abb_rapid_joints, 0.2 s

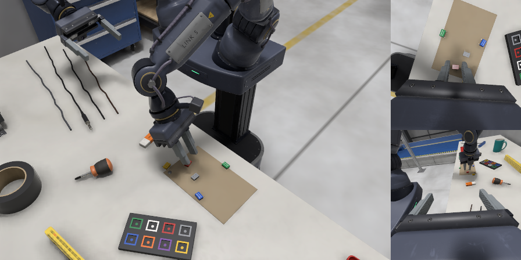R joints 2 34 -1 98 52 72 57, 456 -38 1037, -13 93 -36, 99 11 -6, 110. L joints 7 39 5 91 -53 67 132, 489 339 901, -11 40 -91, 97 25 0, 27. Torso joints 507. Camera 816 683 1486, -49 -48 -72, -70 72 0
T_ROB_R: MoveAbsJ [1.7,34.4,-1.4,97.6,51.9,72.2,56.9], vmax, fine, tool0;
T_ROB_R: g_MoveTo 110.0;
T_ROB_L: MoveAbsJ [7.4,39.2,5.4,91.1,-52.9,67.3,132.1], vmax, fine, tool0;
T_ROB_L: g_MoveTo 27.0;
Set_torso [507.0];

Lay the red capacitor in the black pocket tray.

T_ROB_L: MoveAbsJ [7.6,40.5,4.8,91.6,-53.6,65.6,133.2], vmax, fine, tool0;
